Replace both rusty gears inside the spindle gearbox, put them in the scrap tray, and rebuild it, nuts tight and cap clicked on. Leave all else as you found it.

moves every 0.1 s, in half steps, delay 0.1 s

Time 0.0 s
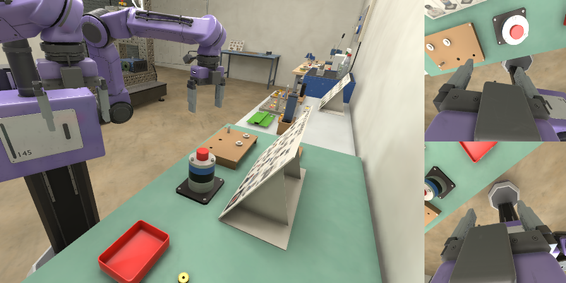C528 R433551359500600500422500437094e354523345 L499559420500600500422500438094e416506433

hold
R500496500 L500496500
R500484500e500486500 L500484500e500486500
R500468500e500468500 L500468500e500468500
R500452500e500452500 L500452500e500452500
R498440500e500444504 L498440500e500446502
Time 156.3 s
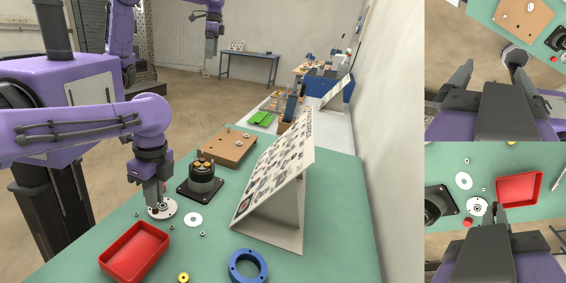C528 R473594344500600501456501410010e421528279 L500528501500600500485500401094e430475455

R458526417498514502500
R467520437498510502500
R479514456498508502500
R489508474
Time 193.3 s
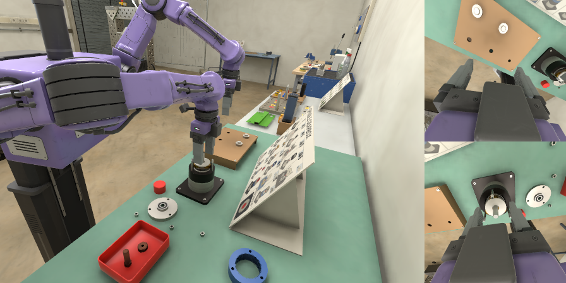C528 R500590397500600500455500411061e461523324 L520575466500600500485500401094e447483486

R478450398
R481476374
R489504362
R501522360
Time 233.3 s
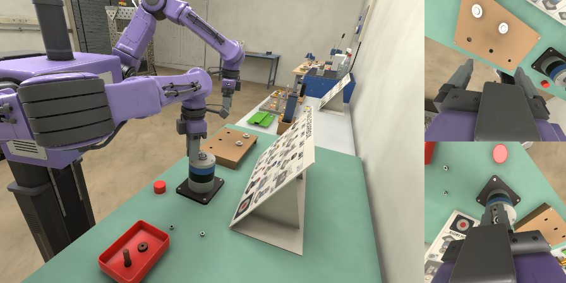C528 R492589393500600500451500587015e459526316 L520575466500600500485500401094e447483486

R500500500500360500500
R500498500500360500500
R500498500500360500500
R498500500500368502500
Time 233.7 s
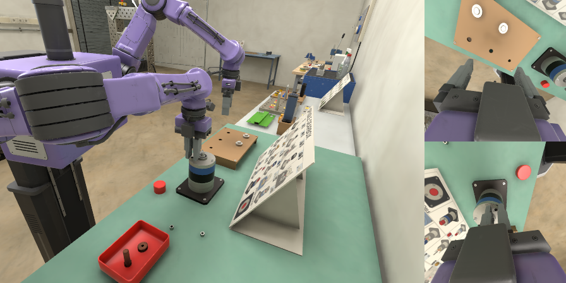C528 R492589393501600500403501523015e458524317 L520575466500600500485500401094e447483486

R500504500500400500500
R500510500500436500500
R500510500500470500500
R500506500500488500485
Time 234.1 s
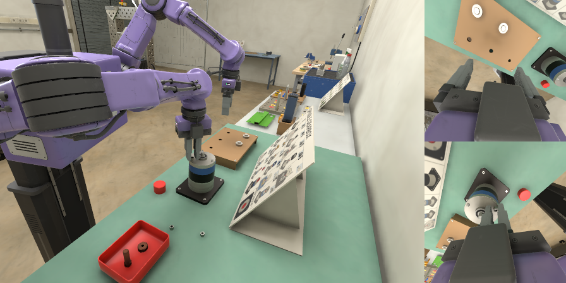C528 R492590393500600500408500460015e458522317 L520575466500600500485500401094e447483486

hold
R500500500500500500500
hold
R500500500500508500500
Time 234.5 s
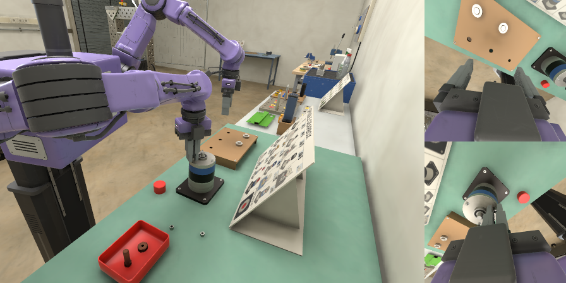C528 R492591393500600500411500455009e458523317 L520575466500600500485500401094e447483486

R500500500500548500500
R500500500500592500500
R500500500500624500500
R500500500500636500500
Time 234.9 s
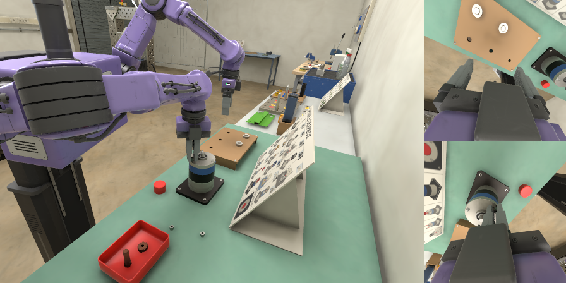C528 R492591393500600500401500487009e458523317 L520575466500600500485500401094e447483486

R500500500500640500500
R502500500500642500500
R502500500500642500500
R502500500500642500500e504524494
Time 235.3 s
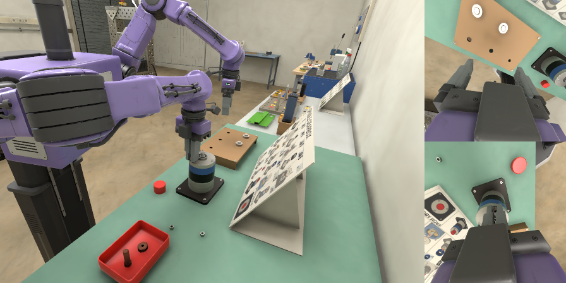C528 R492591393500600500423500564009e458525317 L520575466500600500485500401094e447483486

R502500500500642500500
R502500500500642500500
R502500500500642498500
R502500500500642498500
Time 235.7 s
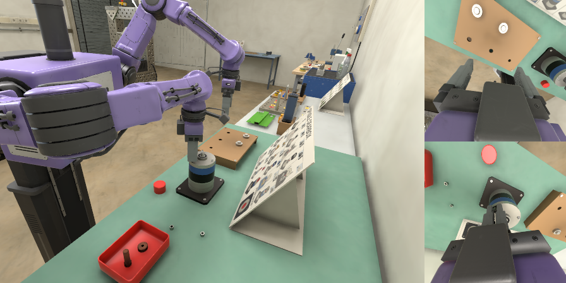C528 R492591393500600500496500600009e459529316 L520575466500600500485500401094e447483486

R502500500500642500500
R502500500500640500500
R502500500500640500500
R502500500500642500500
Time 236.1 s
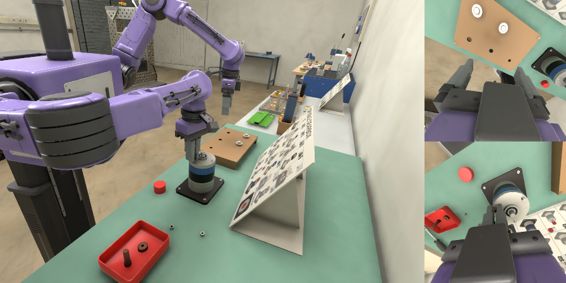C528 R492591393500600500571500570009e460532315 L520575466500600500485500401094e447483486

R502500500500642500500
R502500500500642500500
R502500498500642500500
R500500498500634500500e504534502
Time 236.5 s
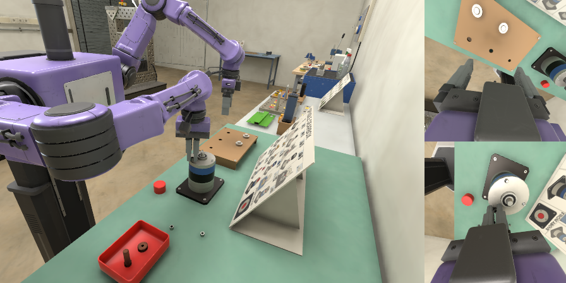C528 R492591393500600500600500494009e460536315 L520575466500600500485500401094e447483486

R500500498500594500500
R500500500500550500500
hold
hold
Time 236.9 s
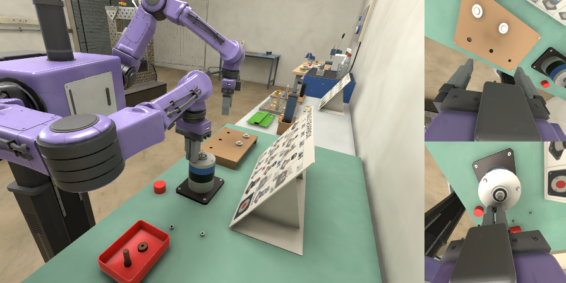C528 R492591393500600500583500445009e461541315 L520575466500600500485500401094e447484486

hold
hold
R500500498500500500510
R500500498500500500506
hold
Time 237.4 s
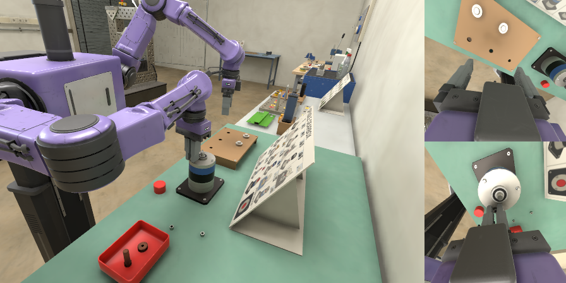C528 R492591393500600500583500444019e461541315 L520575466500600500485500401094e447484486

R500500500
R500496502
R500490502
R500488500500476500500
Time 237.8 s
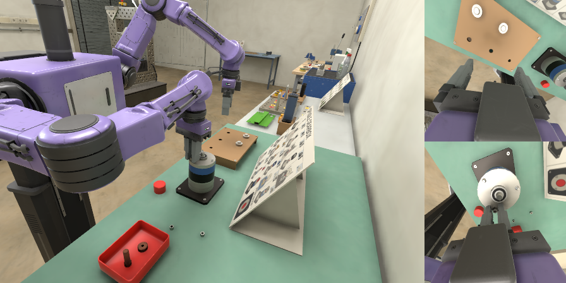C528 R492590393500600500583500444015e461541315 L520575466500600500485500401094e447484486

R500492500500432500500
R500498498500392500500
R500498500500370500500
R500500500500362500500
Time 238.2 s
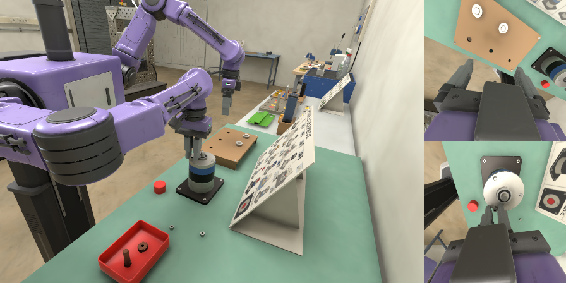C528 R492589393500600500598500482015e460538315 L520575466500600500485500401094e447484486

R500498500500360500500
R500500500500360500500
R500498500500362500500
R498500500500362500500
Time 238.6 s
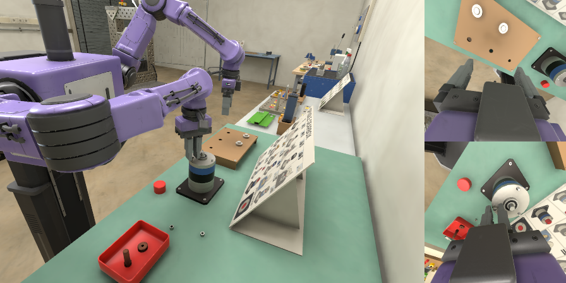C528 R492589393500600500580500560015e460533315 L520575466500600500485500401094e447484486

R500500500500362500500
R500500500500360500500
R500500500500360500500
R500498500502360500500
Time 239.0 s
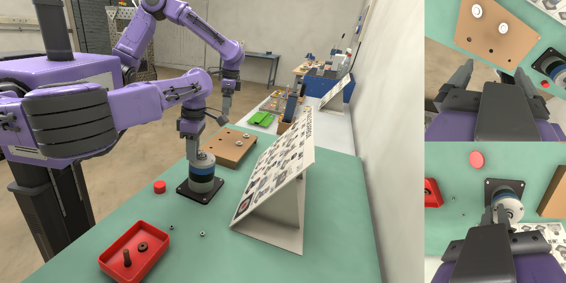C528 R492589393500600500510500599015e459529316 L520575466500600500485500401094e447484486

R498500500500362500500
R500498500500362500500
R500500500500362500500
R500500500500360500500
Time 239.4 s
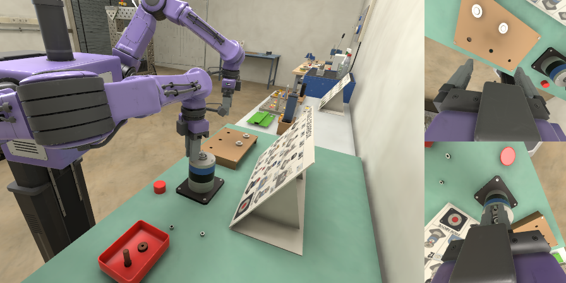C528 R492589393500600500434500575015e458526316 L520575466500600500485500401094e447484486

R500500500500360500500
R498500498500360500500
R500498500500360500500
R500502500500382500500
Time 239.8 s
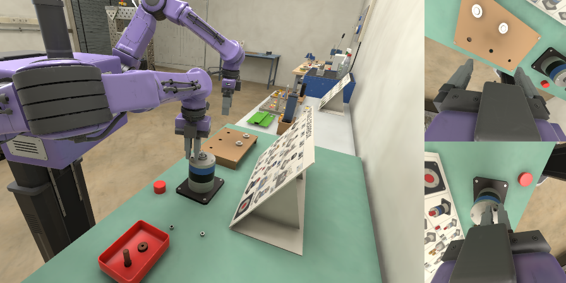C528 R492589393500600500400500502015e458523317 L520575466500600500485500401094e447484486

R500508500500418500500
R500510500500456500500
R500508500
R500504500500494500485
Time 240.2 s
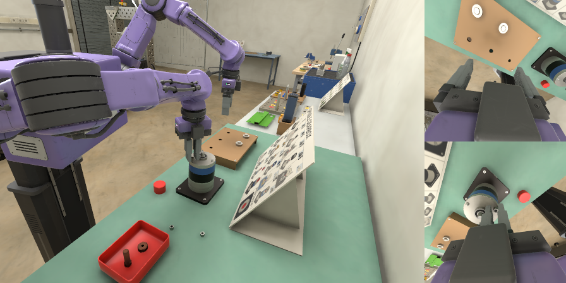C528 R492590393500600500410500457015e458522317 L520575466500600500485500401094e447484486

hold
R500500500500500500500
hold
R500500500500526500500
R500500500500570500500e504514496
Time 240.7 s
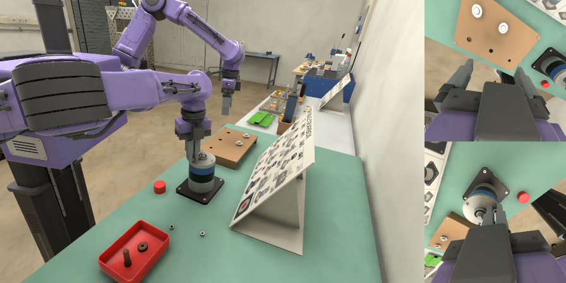C528 R492591393500600500410500456009e458522317 L520575466500600500485500401094e447484486

R500500500500610500500
R500500500500632500500
R500500500500640500500
R502500500500642500500
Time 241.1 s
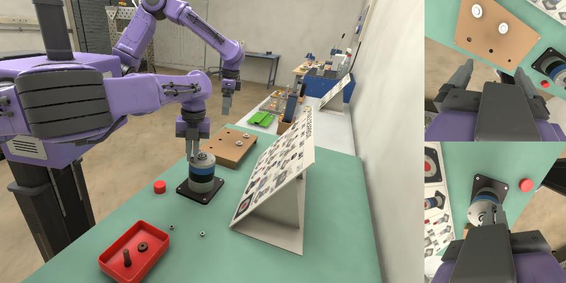C528 R492591393500600500400500506009e458524317 L520575466500600500485500401094e447483486

R502500500500642500500
R502500500500640500500
R502500500500642500500
R502500500500642500500
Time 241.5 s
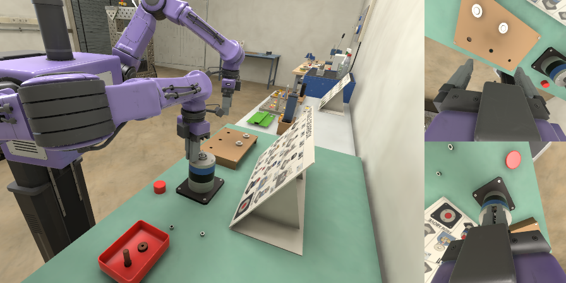C528 R492591393500600500438500578009e459527316 L520575466500600500485500401094e447483486

R502500500500642498500
R502500500500642498500
R502500500500640498500
R502500500500642500500
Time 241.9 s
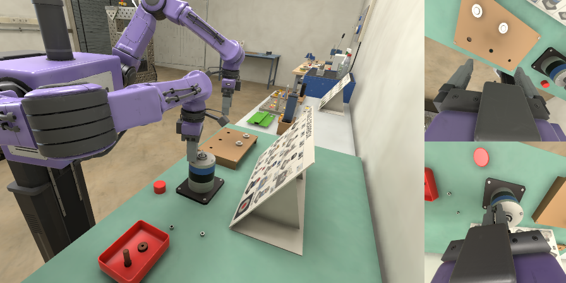C528 R492591393500600500517500599009e459530316 L520575466500600500485500401094e447483486

R502500500500642500500e504530496
R502500500500642500500
R502500500500642500500
R502500498500640500500
